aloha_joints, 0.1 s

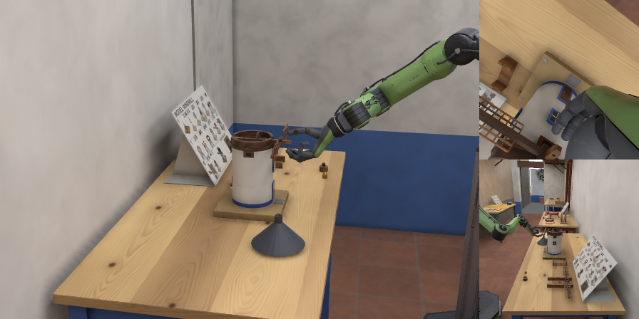R joints -5 53 112 -90 -100, 425 -562 1029, 40 -92 1, 2 -1 -100, 41, tips 15 19 125, 24 74 125, 7 75 125, -10 41 66. Torso joints 772. Base. Camera 2041 408 1643, -76 -55 -34, -58 81 0
[-0.083, 0.918, 1.956, -1.568, -1.742, 0.42, 0.015, 0.019, 0.125, 0.024, 0.074, 0.125, 0.007, 0.075, 0.125, -0.010, 0.041, 0.066, 0.772, 0.000, 0.000, 0.000]

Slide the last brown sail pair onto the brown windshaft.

[-0.107, 0.913, 2.017, -1.609, -1.730, 0.42, 0.015, 0.019, 0.125, 0.024, 0.075, 0.125, 0.006, 0.075, 0.125, -0.010, 0.040, 0.066, 0.772, 0.000, 0.000, 0.000]
